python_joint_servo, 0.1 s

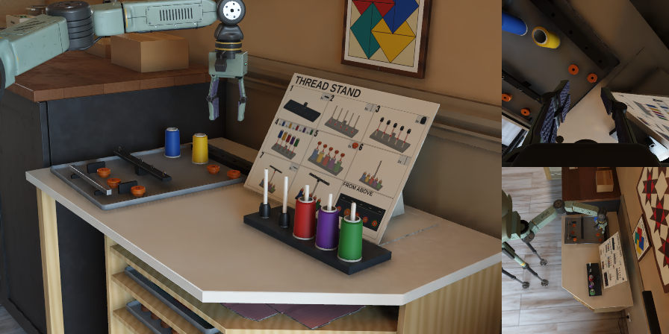R joints -35 99 89 65 82 95 116, 863 20 167, 0 0 -100, 55 -83 0, 54. Torso joints 603. Base. Camera -231 -1182 538, 67 68 -30, 72 -69 2
arm.servo_j([-0.606, 1.733, 1.561, 1.137, 1.427, 1.649, 2.020])
arm.gripper.move(0.054)
torso.move(0.603)
base.move(0.000, 0.000, 0.000)

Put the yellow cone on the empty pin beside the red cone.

arm.servo_j([-0.642, 1.719, 1.574, 1.049, 1.444, 1.644, 2.144])
